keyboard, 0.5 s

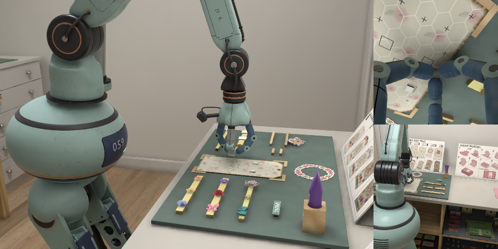R 119 414 1044, 0 100 0, 28 -1 96, 9, tips 0 -11 132, 11 6 133, -12 6 133. Base. Camera 446, -1 30 95, 100 2 0

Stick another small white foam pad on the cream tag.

> f8 s10 x9 index 1 -1 0
